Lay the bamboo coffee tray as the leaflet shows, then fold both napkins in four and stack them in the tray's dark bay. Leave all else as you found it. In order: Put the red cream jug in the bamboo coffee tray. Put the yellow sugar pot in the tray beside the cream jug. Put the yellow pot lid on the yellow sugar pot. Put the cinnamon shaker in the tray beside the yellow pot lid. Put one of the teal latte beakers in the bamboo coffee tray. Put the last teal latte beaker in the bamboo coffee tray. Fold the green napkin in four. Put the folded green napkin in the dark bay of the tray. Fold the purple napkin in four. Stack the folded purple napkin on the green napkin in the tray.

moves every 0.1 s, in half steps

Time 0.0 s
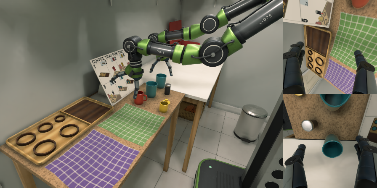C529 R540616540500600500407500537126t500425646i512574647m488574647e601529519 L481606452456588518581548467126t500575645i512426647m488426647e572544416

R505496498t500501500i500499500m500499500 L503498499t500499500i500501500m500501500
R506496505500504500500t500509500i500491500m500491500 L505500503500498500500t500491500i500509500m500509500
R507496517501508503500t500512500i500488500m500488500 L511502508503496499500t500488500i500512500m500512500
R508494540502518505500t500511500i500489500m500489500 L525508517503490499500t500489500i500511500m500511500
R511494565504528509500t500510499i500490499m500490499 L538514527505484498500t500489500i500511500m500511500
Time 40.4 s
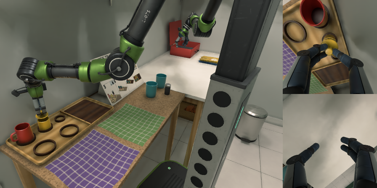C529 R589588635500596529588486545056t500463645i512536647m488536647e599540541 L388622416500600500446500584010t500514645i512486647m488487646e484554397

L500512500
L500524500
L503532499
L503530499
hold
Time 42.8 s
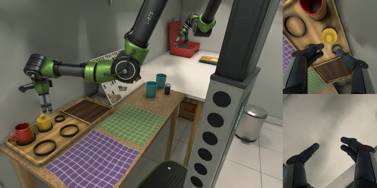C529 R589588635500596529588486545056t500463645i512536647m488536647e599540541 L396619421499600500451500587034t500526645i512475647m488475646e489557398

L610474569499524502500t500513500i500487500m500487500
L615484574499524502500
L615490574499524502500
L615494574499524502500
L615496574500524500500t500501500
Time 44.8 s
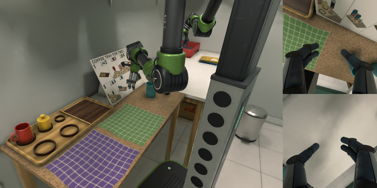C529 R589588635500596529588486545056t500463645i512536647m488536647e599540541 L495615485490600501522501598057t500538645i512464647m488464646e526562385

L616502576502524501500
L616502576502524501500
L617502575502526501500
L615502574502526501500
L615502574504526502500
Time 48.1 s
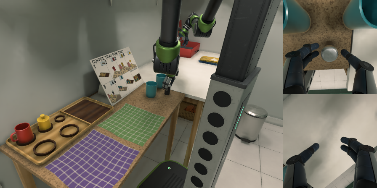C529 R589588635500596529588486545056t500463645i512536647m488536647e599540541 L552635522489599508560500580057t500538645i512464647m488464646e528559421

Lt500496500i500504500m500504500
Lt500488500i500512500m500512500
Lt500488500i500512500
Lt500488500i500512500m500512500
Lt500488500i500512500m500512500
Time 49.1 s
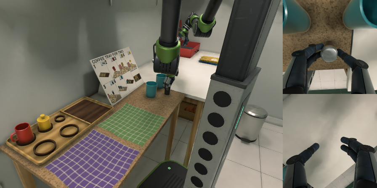C529 R589588635500596529588486545056t500463645i512536647m488536647e599540541 L552635522489599508560500580031t500524645i512476647m488476646e528559421

L495442493500498500500
L486412484500496500500
L475394471500494500500
L458392455500490500500
L440400442500486500500
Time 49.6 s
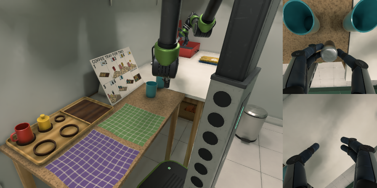C529 R589588635500596529588487545056t500463645i512536647m488536647e599540541 L549620519489599508558500581030t500524645i512476647m488477646e526560414

L424418431499482502500
L412436422499480502500
L403454418497480501500
L398468415497478501500
L393478415497478501500
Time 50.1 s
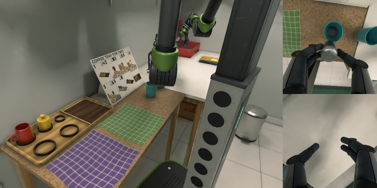C529 R589588635500596529588487545056t500463645i512536647m488536647e599540541 L530604503488599506546500589030t500524645i512476647m488477646e522562398

L391486416499476502500
L390492417499476502500
L389498419499476502500
L388502421499476502500
L387506423499476502500
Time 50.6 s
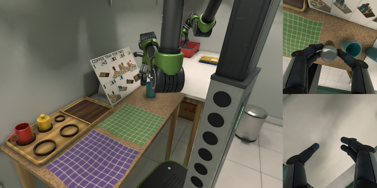C529 R589588635500596529588487545056t500463645i512536647m488536647e599540541 L506603486488599504529500596030t500524645i512476647m488477646e524561383

L386508424499478502500
L386510424499478502500
L383512425499476502500
L382514427499476502500
L381516429499476502500
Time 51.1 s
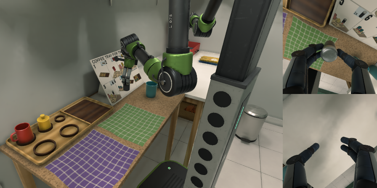C529 R589588635500596529588487545056t500463645i512536647m488536647e599540541 L484604472487599502514500599030t500524645i512476647m488477646e532560380

L381516431499476502500
L381518431499476502500
L380518432499478502500
L380520435499478502500
L380520437499478502500
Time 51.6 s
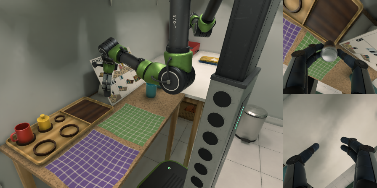C529 R589588635500596529588487545056t500463645i512536647m488536647e599540541 L458608459487599500498500600030t500524645i512476647m488477646e532561388

L379522439499476502500
L377522438499476502500
L376524439499476502500
L375524441499478502500
L375528446499478502500
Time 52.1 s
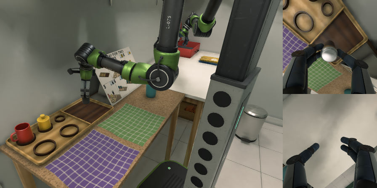C529 R589588635500596529588486545056t500463645i512536647m488536647e599540541 L430613445487599497479500598030t500524645i512476647m488477646e520562397

L376530448499478502500
L378536452499478502500
L384542455499478502500
L403546465499482502500
L428546474501486503500
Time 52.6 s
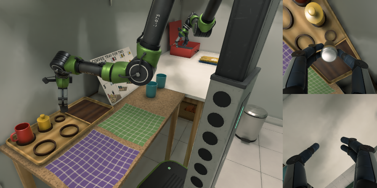C529 R589588635500596529588486545056t500463645i512536647m488536647e599540541 L406621437488599495465501594030t500524645i512476647m488477646e501560401

L458532485
hold
hold
L501500498500500500500
L501500498
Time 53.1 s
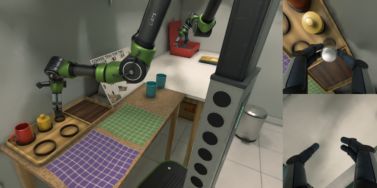C529 R589588635500596529588486545056t500463645i512536647m488536647e599540541 L399626434487599495461500592030t500524645i512476647m488477646e497559402

hold
hold
hold
L501510498
L501520498
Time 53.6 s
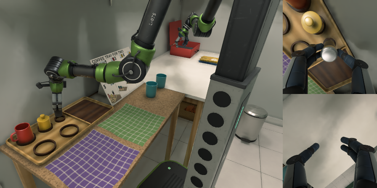C529 R589588635500596529588486545056t500463645i512536647m488536647e599540541 L399627434487599495461500592030t500524645i512476647m488477646e496559402

L503526499
L503526499
L501524498
L501524498
hold
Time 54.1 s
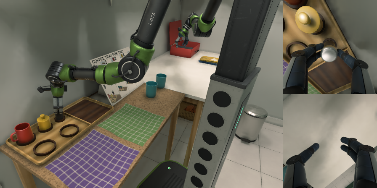C529 R589588635500596529588486545056t500463645i512536647m488536647e599540541 L399632435488599495461500592030t500524645i512476647m488477646e495558402

L501508498
hold
hold
Lt500493498i500507498m500507498
Lt500498499i500503499m500502499
Lt500501500i500499500m500499500
